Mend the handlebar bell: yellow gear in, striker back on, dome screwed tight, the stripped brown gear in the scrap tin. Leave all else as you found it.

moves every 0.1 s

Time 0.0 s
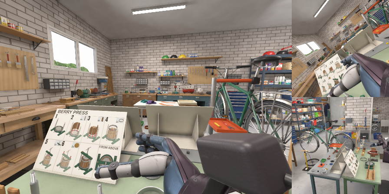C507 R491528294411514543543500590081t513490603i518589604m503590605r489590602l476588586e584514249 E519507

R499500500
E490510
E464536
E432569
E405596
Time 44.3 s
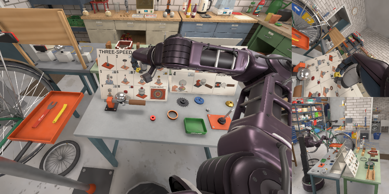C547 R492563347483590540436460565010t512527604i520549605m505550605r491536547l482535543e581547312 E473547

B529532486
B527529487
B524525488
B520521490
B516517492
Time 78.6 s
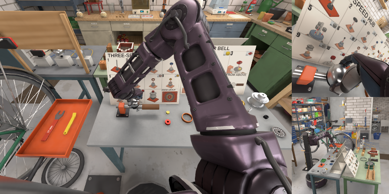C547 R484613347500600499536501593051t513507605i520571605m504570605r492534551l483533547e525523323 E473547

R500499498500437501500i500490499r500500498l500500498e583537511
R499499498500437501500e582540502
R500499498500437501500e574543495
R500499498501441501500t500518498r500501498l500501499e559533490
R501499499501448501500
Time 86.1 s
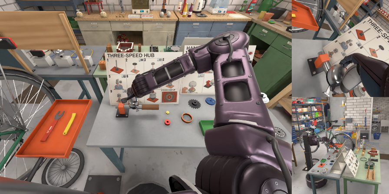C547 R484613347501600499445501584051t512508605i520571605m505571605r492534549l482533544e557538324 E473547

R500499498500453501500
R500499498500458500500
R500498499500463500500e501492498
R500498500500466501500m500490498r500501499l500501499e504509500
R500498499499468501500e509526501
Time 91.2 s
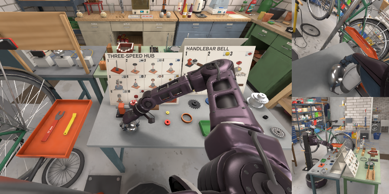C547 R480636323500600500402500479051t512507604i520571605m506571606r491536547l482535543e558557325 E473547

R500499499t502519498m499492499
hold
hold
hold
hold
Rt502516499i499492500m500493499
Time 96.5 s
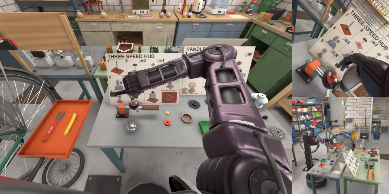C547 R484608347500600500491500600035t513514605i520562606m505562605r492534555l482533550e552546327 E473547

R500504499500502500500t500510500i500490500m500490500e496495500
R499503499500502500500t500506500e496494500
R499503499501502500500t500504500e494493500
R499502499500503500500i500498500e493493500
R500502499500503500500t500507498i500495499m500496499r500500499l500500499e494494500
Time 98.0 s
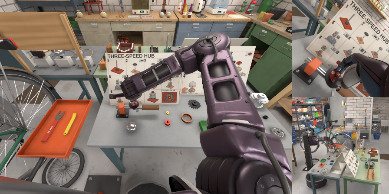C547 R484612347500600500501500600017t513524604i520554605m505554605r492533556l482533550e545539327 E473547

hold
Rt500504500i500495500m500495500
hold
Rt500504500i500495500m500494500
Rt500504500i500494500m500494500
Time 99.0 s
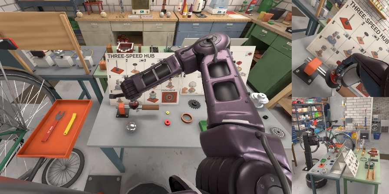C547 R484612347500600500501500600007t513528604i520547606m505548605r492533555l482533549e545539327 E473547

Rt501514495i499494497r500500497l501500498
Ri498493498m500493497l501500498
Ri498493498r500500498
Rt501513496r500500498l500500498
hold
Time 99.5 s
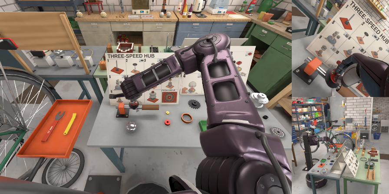C547 R484612347500600500500500600006t513529604i520547606m506548606r492533551l483533546e545539327 E473547

R500495499m499492496r500500498l500500498
R500488499e499486497
R499478498502499500500r500500498l500501498e500478495
R499471497504496501500t501509497i499496498m500495498r500501498e506477493
R495473493507491503500t501510497
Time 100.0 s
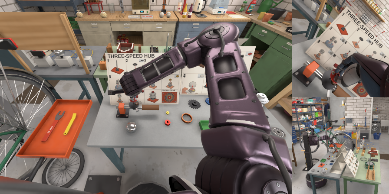C547 R484604347499600503497497600006t513528604i520547605m505548606r492533549l482534544e546533326 E473547

R490480488509487504500l500501499
R483490483511485505500r500501499
R479497479511484505500
R477504477511483505500
R478509478511483505500e487512505
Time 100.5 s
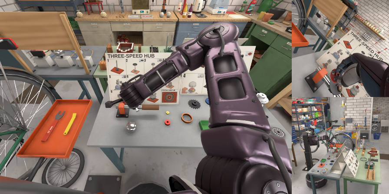C547 R475601339488597519473478594006t513528604i520547605m506548606r492535548l482535543e546532326 E473547

R479515479510483505500i499495499m499494497r499501499e486516506
R480521479509482503500i499496499e487524507
R481525481505482500500
R483527484500483496500t501511497i498495498r500501500l500501500
R484526487495483492500t501512496i498494498m500493497
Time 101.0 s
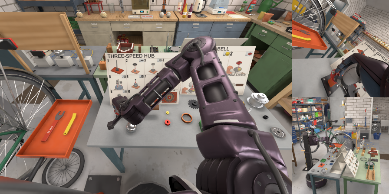C547 R466612331482596522448471581006t513529604i520547605m505547605r491536547l482535543e539541328 E473547

R485527488493483490500t501514496e492509502
R485526489492483490500e495514502
R486527489492484490500e495521502
R487526490492484491500i499493497e495517502
R489527491492484491500e490510501
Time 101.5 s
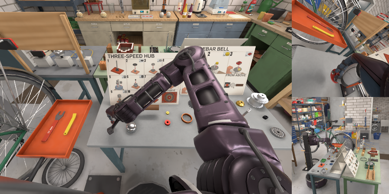C547 R460625326494600506425492565006t513529605i520547605m505548606r491536547l482536543e535549329 E473547

R492524494494487493500e489508500
R495519496496492495500e493510500
R498511498498496498500
Rt500509497i499496499m499494497
hold
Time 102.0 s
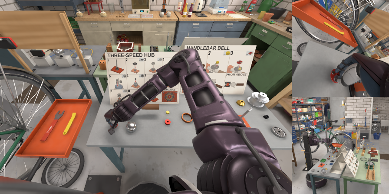C547 R458631325500600501418499557006t513529605i520547605m505548606r491536547l482536543e532551330 E473547

R500500499
hold
hold
R499502499
R499503499
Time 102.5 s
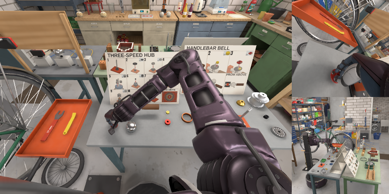C547 R458631325500600501418499557006t513529605i520547606m504547605r491536547l482536543e532551330 E473547

R499505499
R500504499
R500499499t500512496i499495498
hold
hold
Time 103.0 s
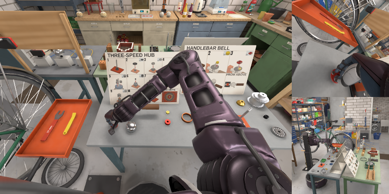C547 R458632325500600501418499557006t513529604i521547605m504548605r491536547l482536543e532552330 E473547

hold
hold
hold
Rt500506498i499497499m500496499
Rt500501500i500499500m500499500
R499498499t500498500i500502500m500502500
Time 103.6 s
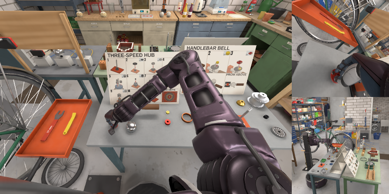C547 R458632325500600501418499557007t512528605i521547605m504548606r491536547l482536543e532552330 E473547

R500496499t500496500i500504500m500504500
R501487499502504502500t500492499i501511499m500510499r500500501l500500501
R504477500504509505500t500490500i500512500m500511500l500499503
R508471503506513507500t500494500i499509500m501508500r500498505l501498505
R513471506507516509500m501503500r500499503l500499503
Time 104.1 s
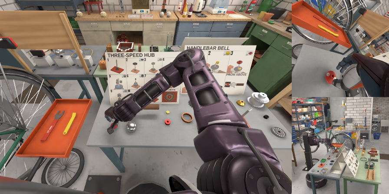C547 R460624326495600505424493565028t512519604i521559605m505559606r492535549l482534546e536550330 E473547

R515472508508517510500r500497504e521498499
R517473509508517510500r500498503l500500501e519498498
R517473510508517510500r500499503e517497498
R517473510507518509500
R520474512505518507500l500500501
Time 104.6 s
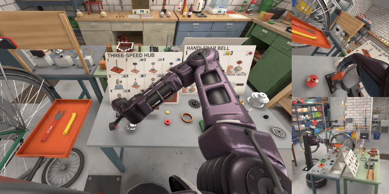C547 R467611331482596521448473581029t512518604i520560605m505560605r492533554l482534548e545549329 E473547

R522476515501519504500r500501501e513488496
R523480517496519500500e512473496
R522484517491518497500e507463494
R523488518489517495500e506464492
R524493518488517494500e508474492
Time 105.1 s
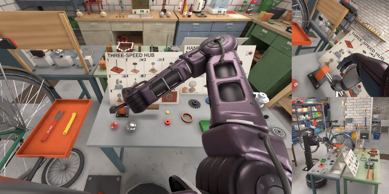C547 R479602339488598518474479594029t512518604i520560605m505560605r492534555l481534549e550538326 E473547

R523498518488517494500
R521503517488517494500e504489496
R515510512490516495500e493491499
R507514507492514495500e486494502
R502512502495509497500
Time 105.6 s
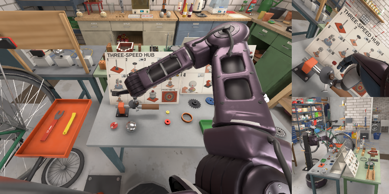C547 R488605345499600502500498600029t512518604i520560605m505560605r492534555l481534549e549532325 E473547

hold
hold
hold
hold
hold
hold
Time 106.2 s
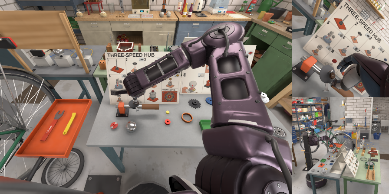C547 R488606346500600500503500600029t512518604i520560605m505560605r492534555l481534549e549532325 E473547

hold
hold
R499506501
R499513504
R499516504
R499514502
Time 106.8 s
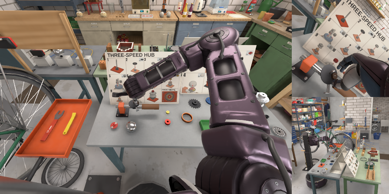C547 R488611347500600500503500600029t512518604i520560605m505560605r492534555l481534549e548535326 E473547

R499511500
R500509499
R500505499
hold
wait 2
Rt500505500i500495500m500495500l501499501
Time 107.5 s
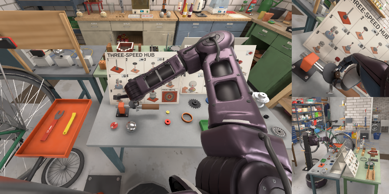C547 R488614347500600500503500600029t512518604i520560605m505560605r492534555l481534549e547537327 E473547

hold
Rt500505500i500495500m500495500
Rt500504500i500495500m500494500
Rt500504500i500495500m500494500
Rt500504500i500495500m500494500
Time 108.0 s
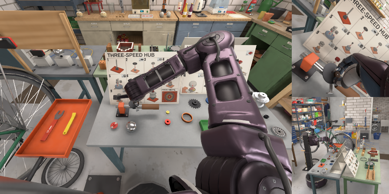C547 R488614347500600500503500600014t513525605i520552605m505551606r492534555l482533550e547537327 E473547

Rt500505500i500495500m500494500
Rt500503499i500499499m500498499
Rt501508498i499497499m500497498r500500499l500500499
Rt502513495i499495497m499495496r500500497l500500498
Rt502514495i499494498m499494497
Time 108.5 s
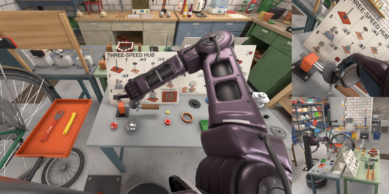C547 R488614347500600500503500600011t513527604i520551605m505549605r492534554l482533549e547537327 E473547

Rt501514495i499492497m500493497l501500498
Rt501513496r500500498l501501498
Ri498492498r500500498
Rr500500498l500500498
R499498499
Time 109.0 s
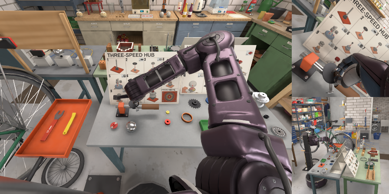C547 R488614347500600500503500600010t512527604i520551605m506549605r492534551l483534546e547537327 E473547

R499491499r500500498l500500498
R499482499
R501471499504498501500e509482494
R507467498509496501500r500501498l500501499
R523475500515494502500
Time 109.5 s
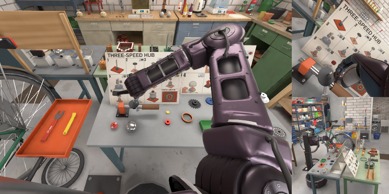C547 R489605347499600505500495600010t512527604i520551606m506548605r492534549l482534544e550532325 E473547

R539489502518493502500
R551503502520492502500
R554510500519491501500e568538473
R555513497518491499500t502513496r499501499l500501499e575549461
R557513495515492496500e575551448
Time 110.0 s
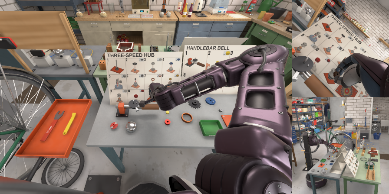C547 R510605349494594534488466593010t512527604i520551606m506548605r492535547l482535543e578544314 E473547

R559513492510493493500e567542435
R559514490505493490500e558531428
R559514487502493489500e548519426
R558513485500493488500e537508427
R558513482499493487500e528501428
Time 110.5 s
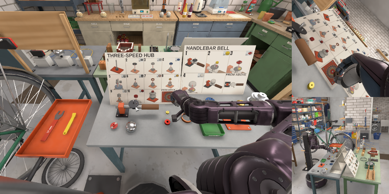C547 R539611344503591542471461587010t513527604i520551606m506548605r491535547l482536543e604558281 E473547

R555512479498493488500e520495432
R554512476495493488500
R552513473491494487500
R550513471488494487500
R547512469487494488500
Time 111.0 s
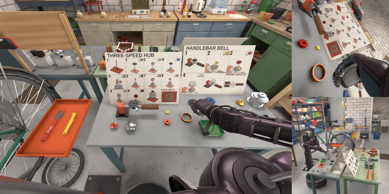C547 R565617332518592534455477586010t513527604i520551606m506548605r491535547l482536543e609550255 E473547

R544511469489494490500
R538511470492494492500
R526513478494495494500
R515515487496496496500
R505511495
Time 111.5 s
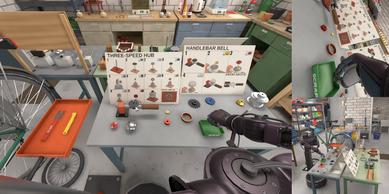C547 R581623320527593524445495583010t513527604i520551606m506548605r491535547l482536543e608539247 E473547

R501505499
hold
hold
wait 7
R498500502
hold
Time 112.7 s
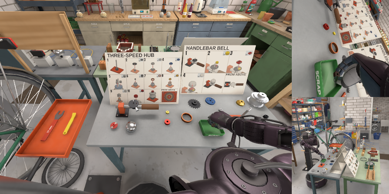C547 R582625319527593523445495583010t513527604i520551606m506548605r491535547l482536543e608540247 E473547

hold
Rt502513496i499492497m499495498r500501500
hold
hold
R501508502
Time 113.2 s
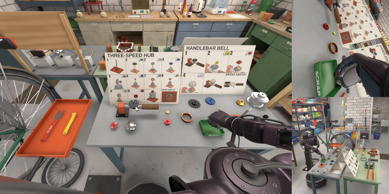C547 R582625320527593523445495583010t513527604i520550605m505548605r491536547l482536543e608540247 E473547

R503516504t502511497i499493498m500496498
R503520503t502509498i499495498m500497499
R501517502t501509498
R499512500
R498509500
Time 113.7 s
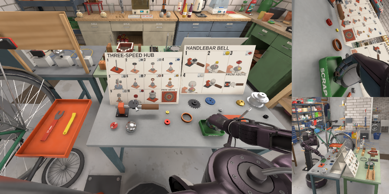C547 R583632320527593523445495583010t514527605i520551605m505549605r491536547l482536543e609547248 E473547

hold
hold
hold
Rt500507498i499496499m500497499
R499499500t500502500i500498500m500499500
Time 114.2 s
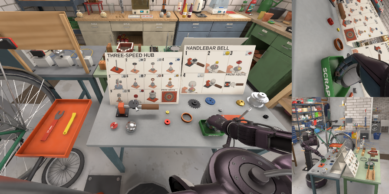C547 R583633320527593523444495583010t513527605i520551605m505549606r491536547l482536543e609548249 E473547

Rt500499500i500501500m500501500
R499496500t500497500i500503500m500503500
R499486500t500495500i500505500m500505500
R496474502t500490499i500510499m500513499r500499504l500499503
R483469507502502503500t500494500i499507500m500510500r500499503l501498504
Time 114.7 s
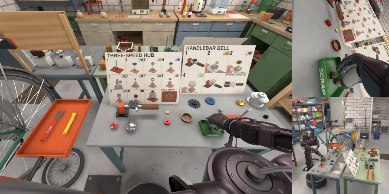C547 R582628320527593523445495583022t513521605i521556605m505555606r491536547l481535543e608544248 E473547

R468472514505505507500m500506500r500498506l500499503
R456482519509506510500m500501500r500500503l501499504
R451490522512505510500r500501503l500500502
R447497523513505510500r500500502
R447500523510505510500l500500501
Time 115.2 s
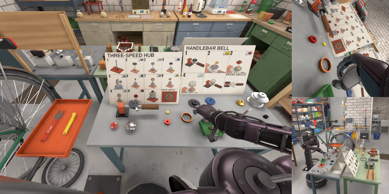C547 R563620329516592535453476585030t513518605i520561605m505561605r491535553l482534548e609554252 E473547

R448501524502505510500
R450501524492505509500r500500501e488500571
R452504524485506508500r500500501l500500501e481489578
R455507522482506507500
R461510519482506506500r500499501
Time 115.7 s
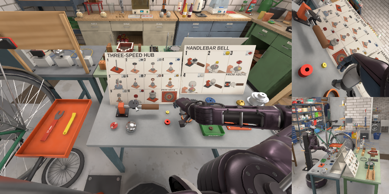C547 R540622340506597523466480592030t513518605i520561605m505561605r491534555l482534549e603557283 E473547

R467513516482505505500l501499500
R478516510484504504500
R488516506488503503500l501499500
R496512502494502501500l500500501
hold
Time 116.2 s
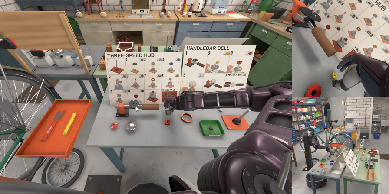C547 R531629344500600500472500596030t513518605i520561605m505561605r491533556l482533550e594556298 E473547

hold
R499499499500500500500
hold
hold
R500500499
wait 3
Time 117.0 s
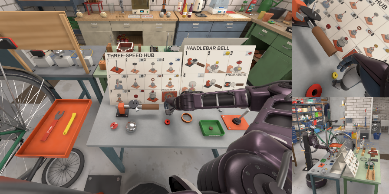C547 R531630344500600500472500596030t513518605i520561605m505561605r491533556l482533550e594557298 E473547

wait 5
R500505502
R500509504
R500512504
R499510502
R499508500
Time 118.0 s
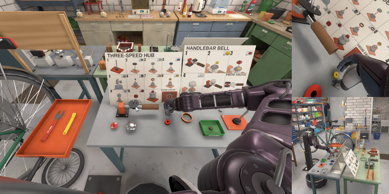C547 R531634346500600500473500596030t513518605i520561605m505561605r491533556l482533550e593557300 E473547

R499506500
hold
hold
hold
Rt500506500i500495500m500495500
hold
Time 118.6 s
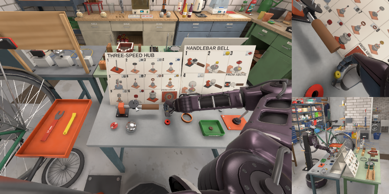C547 R531635346500600500472500596029t513518605i520560605m505560605r491533556l482533550e592558301 E473547

Ri500495500m500495500
Rt500506500i500495500m500495500
Rt500506500i500495500m500495500
Rt500506500i500494500m500495500
Rt500507499i500494500m500495500
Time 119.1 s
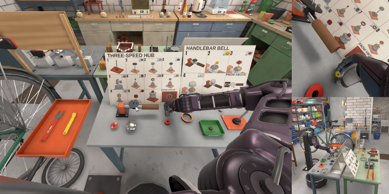C547 R531635346500600500472500596014t513525605i520552606m505552605r491533556l482533550e592558301 E473547

Rt500508499i500494500m500495500
Rt500504499i500498500m500499500
Rt500509497i499497498m500498498r500500499l500500499
Rt501513495i499495497m500496497r500500498l500500498
Rt501516495i499493497m500494497r500500497l501500498
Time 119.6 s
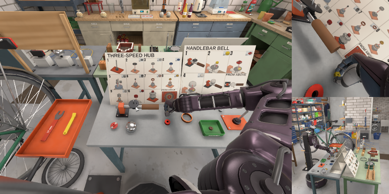C547 R531635346500600500473500596011t513527605i520550605m505550605r491533555l482533549e592558301 E473547

Rt501514496l501500498
Rr500500498l501501498
Rr500500498
Rr500500498l500500498
hold
R499498499t502513496r500500498l500500498
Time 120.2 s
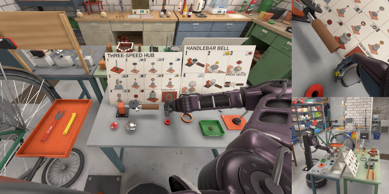C547 R531635346500600500472500596010t513527605i521549605m506550605r492533551l482533546e592558301 E473547

R499489499502501500500
R499476499505502500500
R497460498510504501500r500501498l500501498
R494449498514506501500
R486446497518507502500
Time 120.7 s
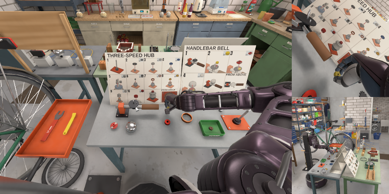C547 R530622346499599511477489597010t513527605i521549605m506550605r492534548l482534543e596556296 E473547

R476451498518507504500
R461464499514507506500r500501499
R449476500508507507500e460492546
R445485501499506505500
R448488503491506503500
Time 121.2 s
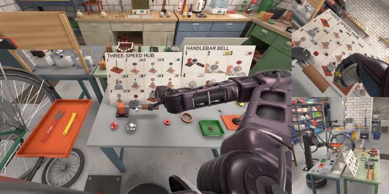C547 R513606346494596529490471595010t513527605i521549605m506550605r492535547l482535543e584553310 E473547

R450489503486506500500e439455538
R446489503484507498500e429446533
R448495502484507496500e428450523
R459510501485506496500e442474515
R477521500489505497500e462493509
